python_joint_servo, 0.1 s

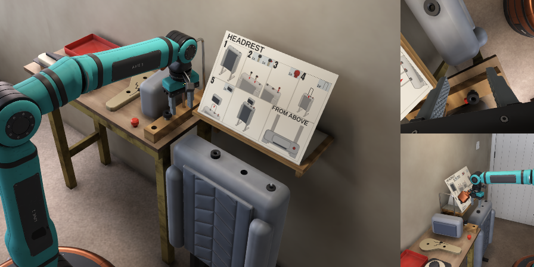R joints -15 -1 101 -1 79 -77, 630 149 953, 1 -1 -100, -100 -4 -1, 56. Camera 27 -893 1864, 42 64 -65, 84 -54 1
arm.servo_j([-0.260, -0.014, 1.770, -0.013, 1.377, -1.349])
arm.gripper.move(0.056)

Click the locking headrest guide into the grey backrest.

arm.servo_j([-0.297, 0.000, 1.758, -0.008, 1.381, -1.622])
